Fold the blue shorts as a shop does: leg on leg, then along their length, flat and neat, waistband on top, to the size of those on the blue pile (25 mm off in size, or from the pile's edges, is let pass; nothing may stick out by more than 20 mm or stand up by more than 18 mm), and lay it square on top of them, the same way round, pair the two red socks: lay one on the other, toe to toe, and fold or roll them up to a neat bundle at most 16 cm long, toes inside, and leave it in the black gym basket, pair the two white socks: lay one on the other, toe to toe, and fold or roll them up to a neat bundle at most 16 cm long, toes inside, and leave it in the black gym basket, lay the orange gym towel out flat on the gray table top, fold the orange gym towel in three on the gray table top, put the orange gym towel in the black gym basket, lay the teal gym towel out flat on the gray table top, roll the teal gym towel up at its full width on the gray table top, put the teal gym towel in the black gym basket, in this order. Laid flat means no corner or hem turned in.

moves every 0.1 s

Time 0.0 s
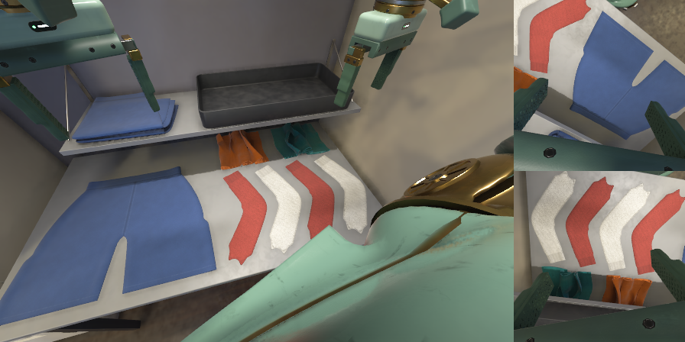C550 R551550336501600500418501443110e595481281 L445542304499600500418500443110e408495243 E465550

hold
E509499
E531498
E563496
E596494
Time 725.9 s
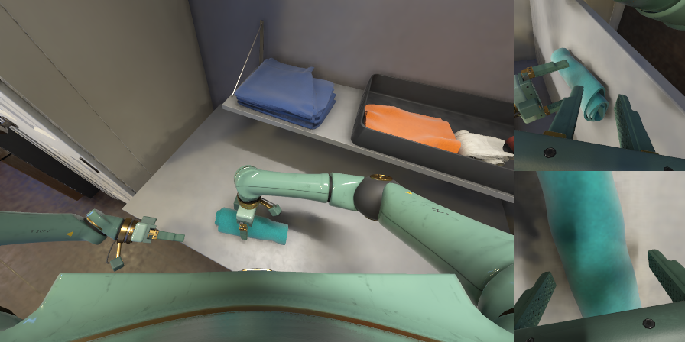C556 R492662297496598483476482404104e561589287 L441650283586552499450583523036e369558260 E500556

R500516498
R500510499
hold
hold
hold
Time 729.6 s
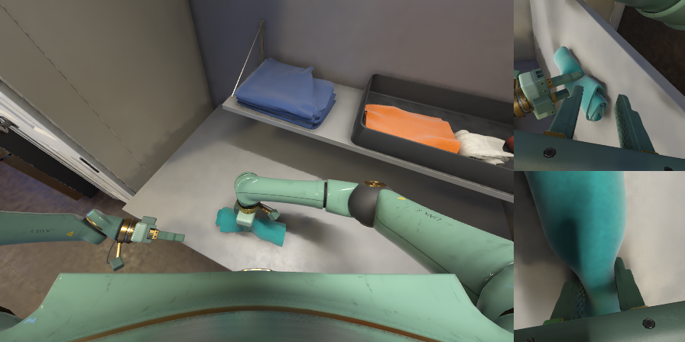C556 R491667297496599484476483404029e559591285 L441650283586552499450583523036e369558260 E500556

R502491501
R502487501
R502485501
R502482501
R502481501
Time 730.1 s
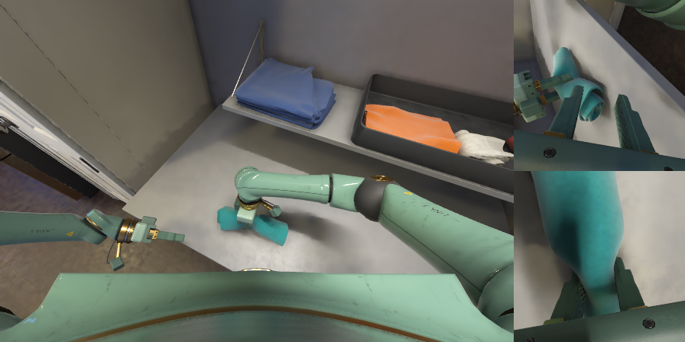C556 R492660298496599484476484404029e562589288 L441650283586552499450583523036e369558260 E500556

R502481501
R502481501
R502482502
R502484501
R501486501
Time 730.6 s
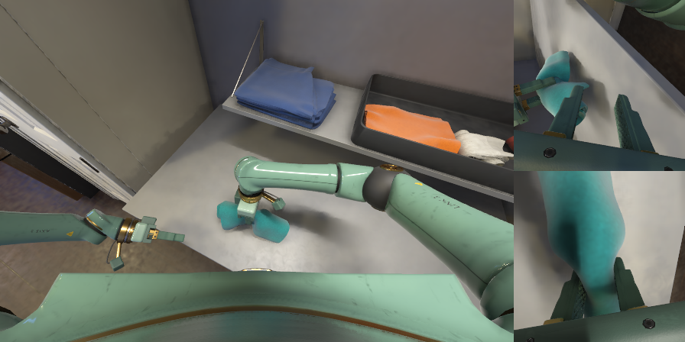C556 R493651299496599484476484404029e565584291 L441650283586552499450583523036e369558260 E500556

R501489500
R501494500
hold
hold
hold
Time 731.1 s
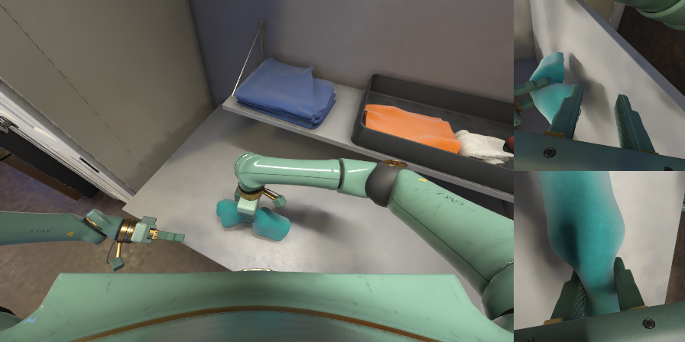C556 R494648299496599484476483404029e565582292 L441650283586552499450583523036e369558260 E500556

hold
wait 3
R503493500500503500500
R506486501500506500500
R508483502500508500500
R509483501499509500500
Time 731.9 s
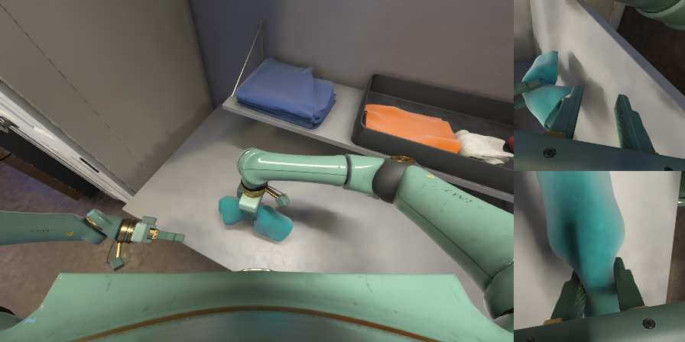C556 R496643299495599485469484406029e569580294 L441650283586552499450583523036e369558260 E500556

R509483501499509500500
R509482501500509500500
R509481502500510500500
R510481501499511500500
R510481501499511500500
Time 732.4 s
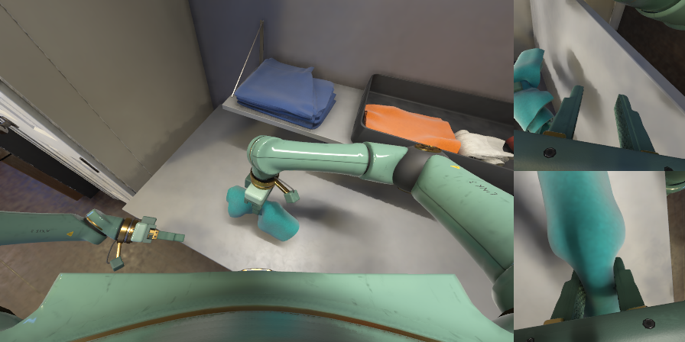C556 R501633300492599485452483414029e576574296 L441650283586552499450584523036e369558260 E500556

R510481501500511500500
R511481501500512500500
R511480501499512500500
R512481500499513500500
R512482500500513500500e516490498
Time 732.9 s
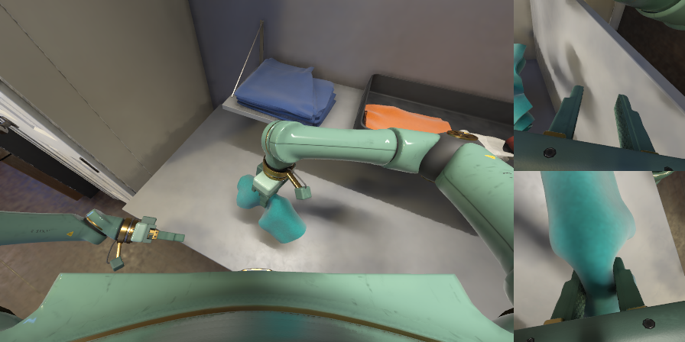C556 R507622301488599487433483428029e585566297 L441650283586551499450584523036e369558260 E500556

R512482499500513500500
R512482499500514500500
R512482499500515500500
R513482500499515500500
R513483500499515500500
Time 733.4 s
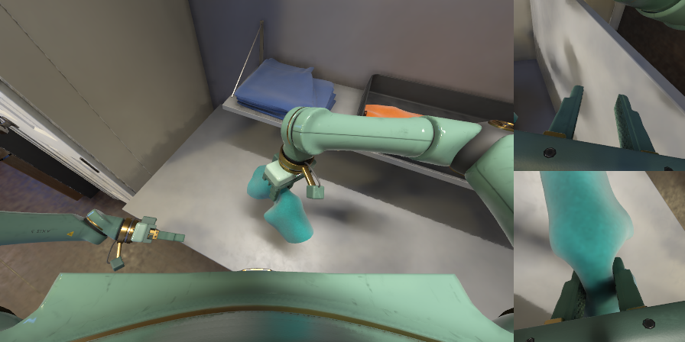C556 R514613301485598491416483448028e593559295 L441651283586551499450584523036e369559260 E500556

R513483499500515500500
R513483499500515500500
R513483499500516500500
R514483500500517500500
R514484500500517500500
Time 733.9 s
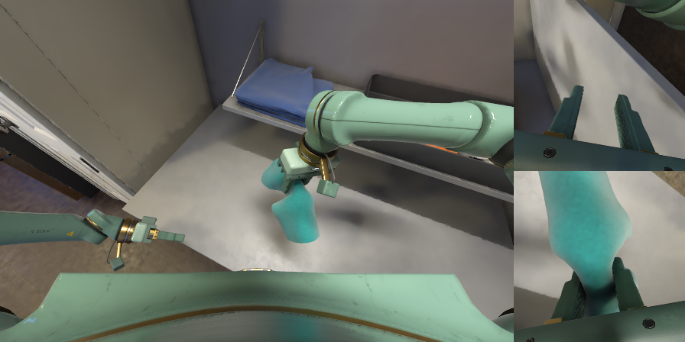C556 R521603301483598496404483476028e602551293 L441651283586551499450584523036e369559260 E500556

R514484499499517500500
R515484499499517500500e513487492
R516484500500517500500e515489490
R516484499500517500500
R516484499500517500500
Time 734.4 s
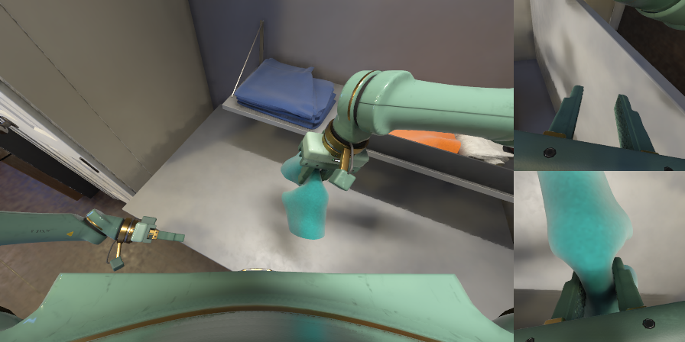C556 R529594300482598502402482508028e610544287 L440650283586552499450583523036e369558260 E500556

R517484500500518500500
R517484500500518500500
R517483500500518500500
R517483500500518500500
R517484501500518500500
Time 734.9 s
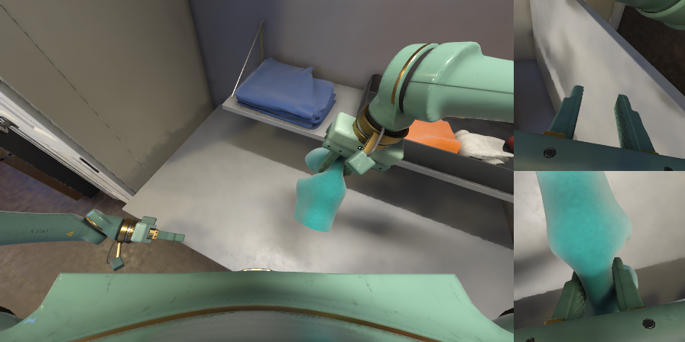C556 R539585301484598508411482541028e618535280 L440651283586552499450584523036e369558260 E500556

R517484501500518501500
R517484501500519501500
R518485502500519500500
R519486503501518500500
R520486503501518500500
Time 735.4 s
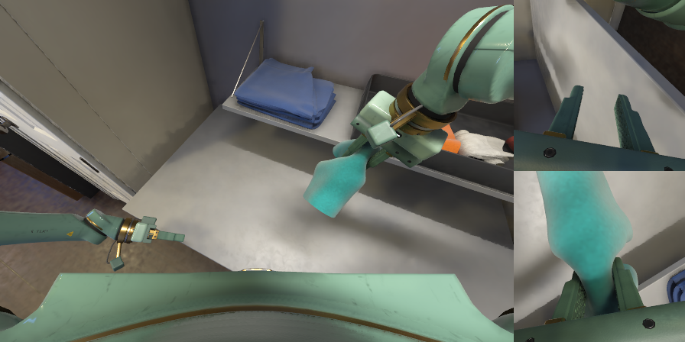C556 R549577302487598514431480570028e624530271 L441651283586551499450584523036e369558260 E500556

R520487502500518501500
R521489502500518501500
R523490503500518500500
R524490504501517500500
R526491506503517500500
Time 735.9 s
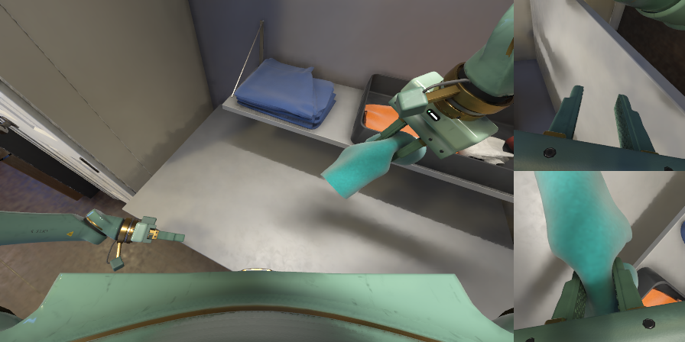C556 R561571303491598519458479589027e630528261 L441651283586552499450584523036e369558260 E500556

R529491509504517500500
R532491512504517500500
R534492515503516500490
R536493517503516500500e505499482
R536494519504516500505e504497484
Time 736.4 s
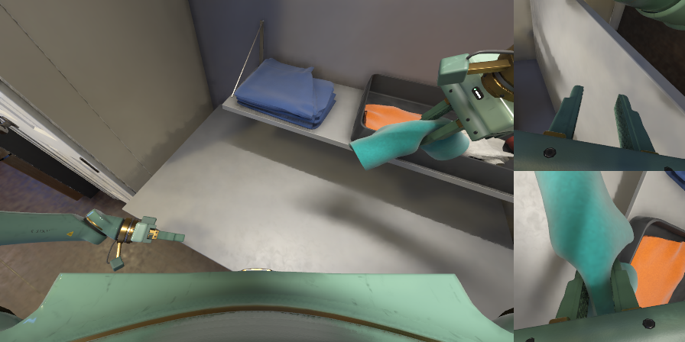C556 R579567311497596527488473596022e634529250 L440651283586552499450583523036e369558260 E500556

R533494519504515500500e503499489
R520496511503509500497e501499494
Re500498497
hold
R499500500
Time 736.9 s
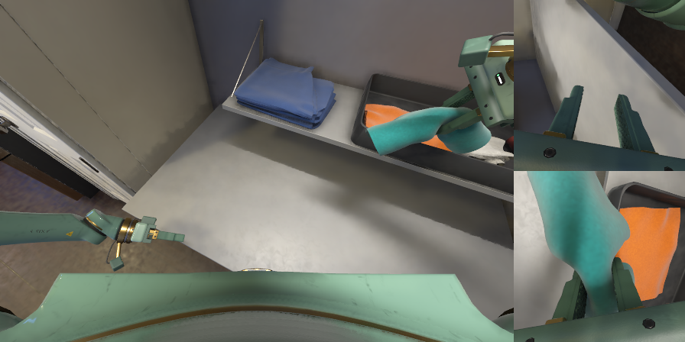C556 R588565316501595531501469595027e634528246 L440650283586552499450583523036e369558260 E500556

R500500500
hold
hold
hold
hold
E493497
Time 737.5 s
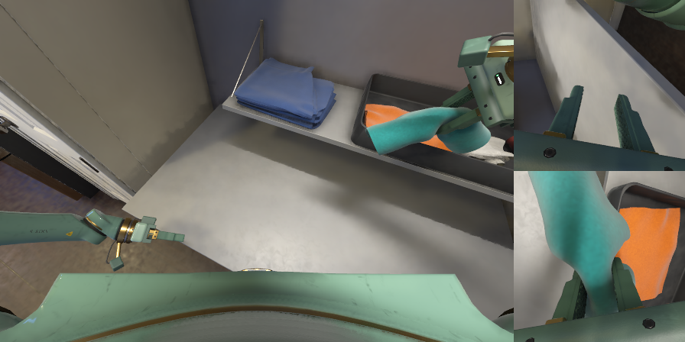C556 R588565316501595531501469595027e634528247 L441650283586552499450583523036e369558260 E500556

E471486
E439471
E407455
E386445
E381443
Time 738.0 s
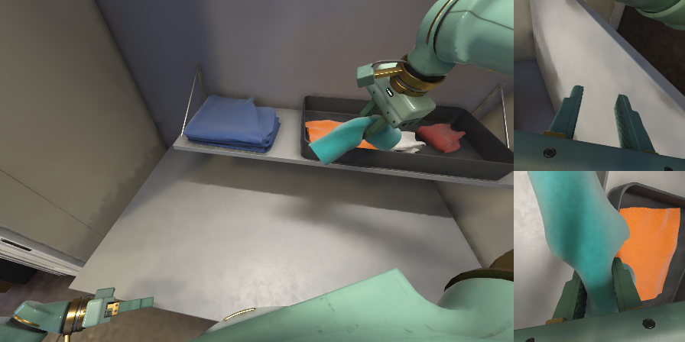C547 R553569339491595529468469590027e620532290 L425654258581552528445583505036e366562212 E480547

E394450
E422463
hold
hold
hold
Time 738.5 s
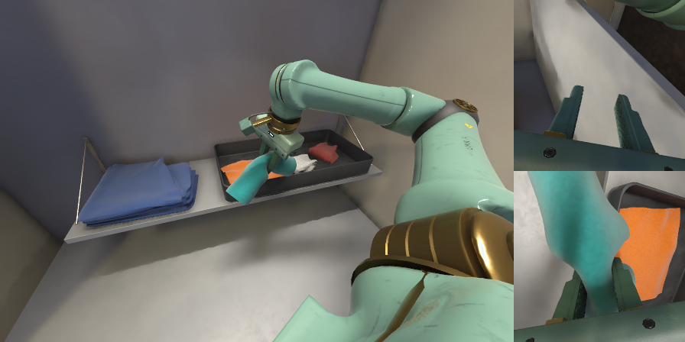C536 R504574350480595523436469570027e585537331 L418659226563552558448583483036e382567160 E457536

hold
hold
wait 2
R500499500500500500490
R500499500500500500490
R500499499500500500490
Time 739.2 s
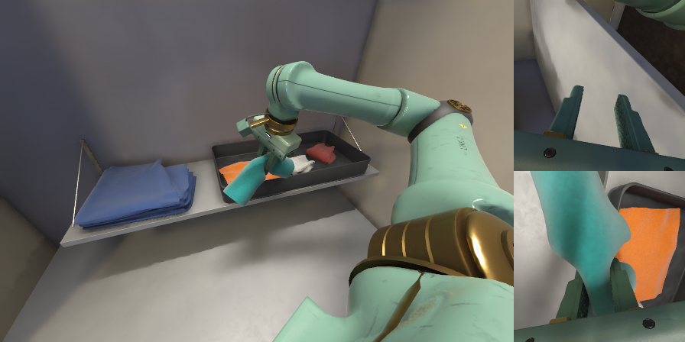C536 R503574350480595523435469570022e585537331 L418659225563552558448583483036e382567159 E457535

R501500499500500500496
R501500500
hold
hold
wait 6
R501498506500502501500
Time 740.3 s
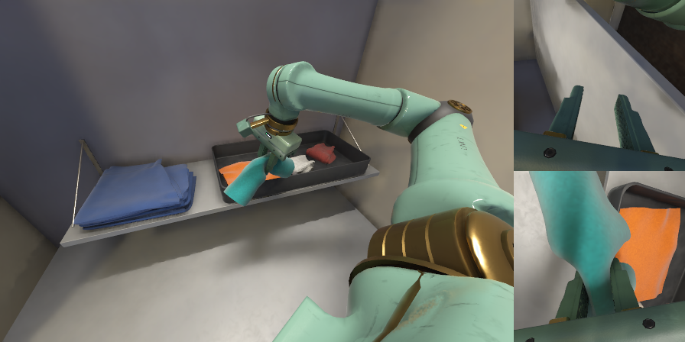C536 R504574350480595523435469570022e585537331 L418659225563552558448583483036e382567159 E457535

R501497512501503501500
R502496516501503501500
R502496518501504501500
R502496519501505501500
R502496521501505501500
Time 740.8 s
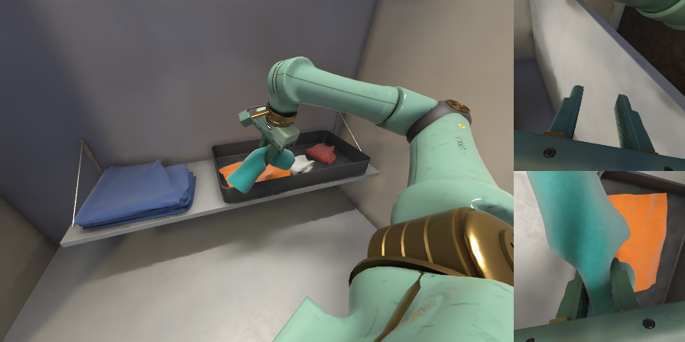C536 R505572360480595526441467574022e584537331 L418659225563552558448583483036e382567159 E457535

R502496523501505501500
R503497524502505502500
R503498526502506502500
R503498528502506501500
R502499529502506501500
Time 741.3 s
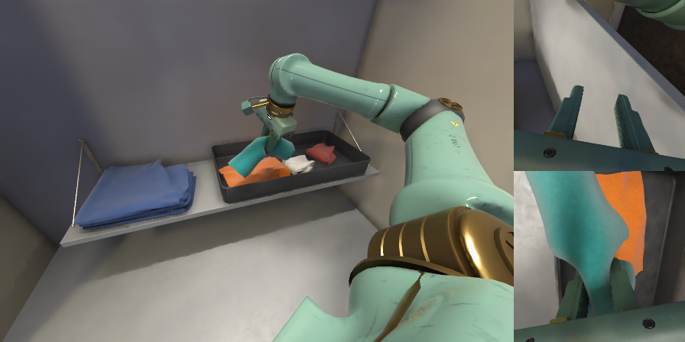C536 R506571375481594530449465578022e582536333 L418659225563552558448583483036e382567159 E457535

R503500530502506502500
R503501531503505502500
R503501531503505502500
R503502532503506501500
R503503532503506501500
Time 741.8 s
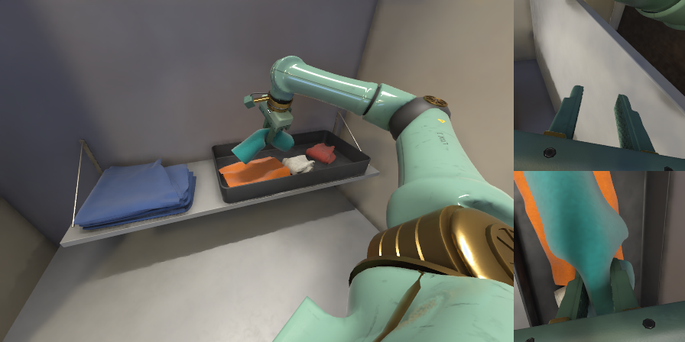C536 R507572392482592535458461582022e578536335 L418659225563552558448583483036e382567159 E457535

R503504531503505502500
R502504531503505502500
R502505530503505501500
R501506528503504501500e489497504
R500508527503503502500
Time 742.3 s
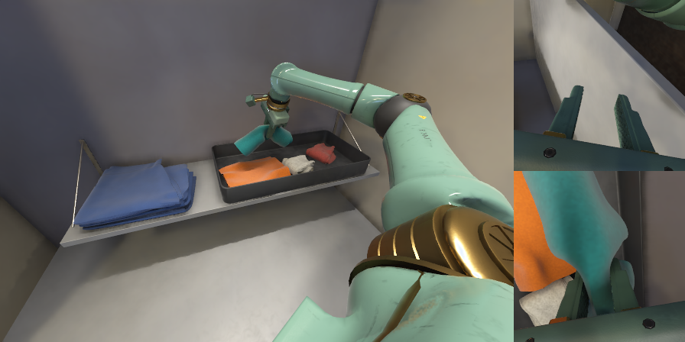C536 R508576409483590540465456583022e571536338 L418659225563552558448583483036e382567159 E457535

R499510527502503502500
R500513525502502501500
R500514522502502501500
R499514517502502501500
R498514513
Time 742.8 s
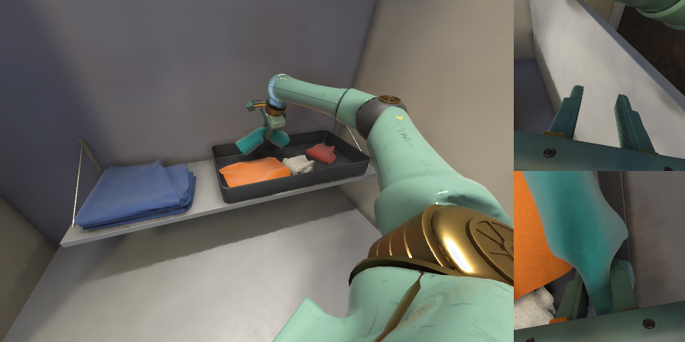C536 R508584421483589543468454583022e563537341 L418659225563552558448583483036e382567159 E457535

R499515510
R499516507
R499515505
R500513503
R500508501
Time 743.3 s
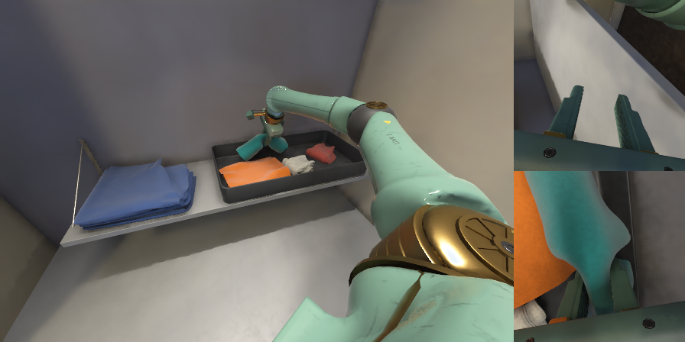C536 R508592424483589543468454583022e560541342 L418659225563552558448583483036e382567159 E457535

hold
R500499500501501500500
hold
hold
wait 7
R500502500500501501500
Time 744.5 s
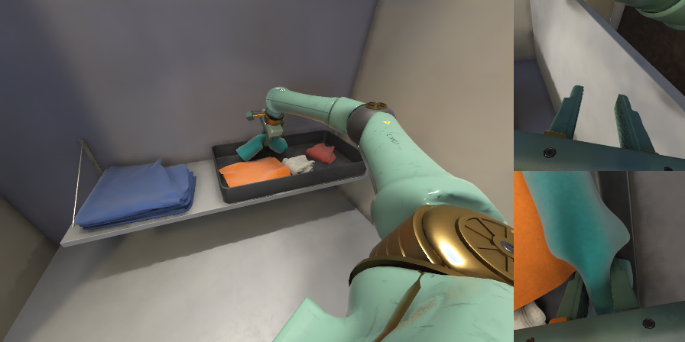C536 R508592424484588544469453583022e560541342 L418659225563552558448583483036e382567159 E457535

R500504500
R500505500
R500505500
R500505500
R500504501501501501500
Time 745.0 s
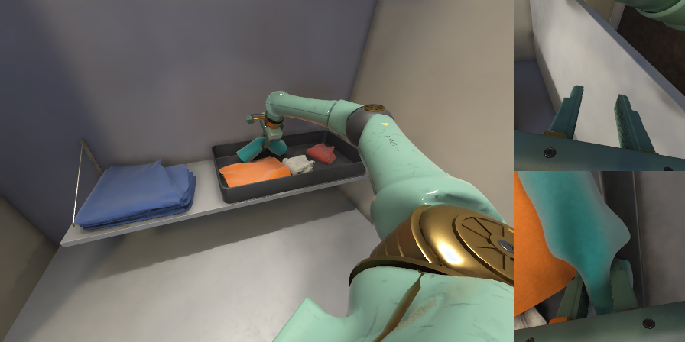C536 R508595425483588544469453583022e560542342 L418659225563552558448583483036e382567159 E457535

R500504501
R500505501
R500505502
R500504502500501500500
R500504502
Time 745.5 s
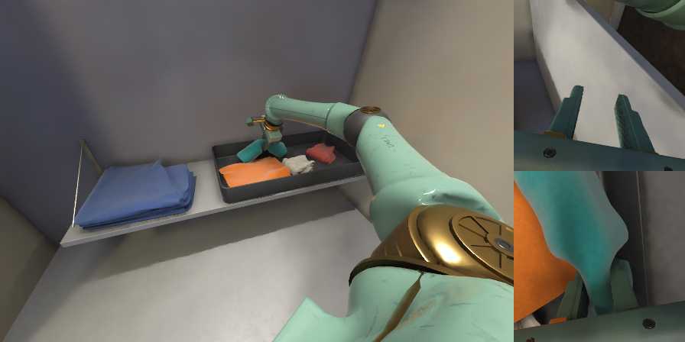C536 R508598426484588544470453583022e559543343 L418659225563552558448583483036e382567159 E457535

R499505502
R499504502
R500504503
R499504503499500500500
R499504502
